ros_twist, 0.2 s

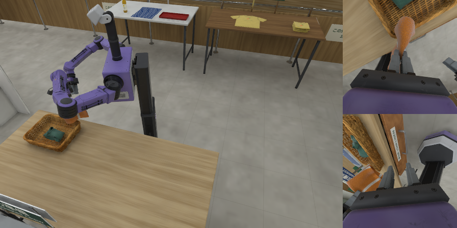R 476 -124 914, -12 62 -77, -29 -76 -57, 34. L 400 149 1043, 0 0 -100, 48 -88 0, 9. Base. Camera -226 1319 2010, -4 -72 -70, -100 7 -1

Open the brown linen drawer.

right_twist: {linear: {x: 0.000, y: 0.002, z: -0.001}, angular: {x: 0.00, y: 0.00, z: 0.00}}
right_gripper: {position: 0.034}
left_twist: {linear: {x: 0.001, y: 0.002, z: 0.002}, angular: {x: 0.00, y: 0.00, z: 0.00}}
left_gripper: {position: 0.005}
cmd_vel: {linear: {x: 0.000, y: 0.000}, angular: {z: -0.11}}
